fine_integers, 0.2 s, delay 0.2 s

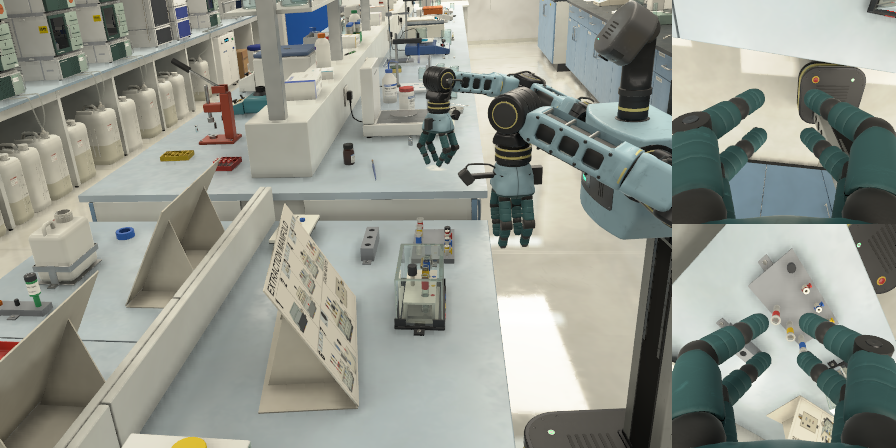R 429 -355 244, 4 4 -100, -71 70 0, 23, tips 18 -19 131, 19 19 131, -19 19 131, -19 -19 131. L 382 332 317, 0 0 -100, 0 -100 0, 30, tips 19 23 131, 19 -23 131, -19 -23 131, -19 23 131. Base. Camera 629 1376 798, 5 -92 -39, -100 -2 -7
42901,-35544,24356,-11947,28530,277,2269,1837,-1940,13111,1857,1949,13082,-1857,1923,13098,-1857,-1931,13099,38198,33173,31749,31406,25,-36,2982,1855,2322,13115,1857,-2280,13133,-1857,-2279,13098,-1857,2256,13128,0,0,0

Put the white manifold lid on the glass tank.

42178,-38613,24599,-12826,28730,46,2210,1836,-1895,13125,1857,1954,13122,-1857,1867,13099,-1857,-1898,13117,38202,33164,31751,31405,24,-26,3031,1855,2344,13120,1857,-2317,13141,-1857,-2317,13143,-1857,2293,13137,-6,0,0
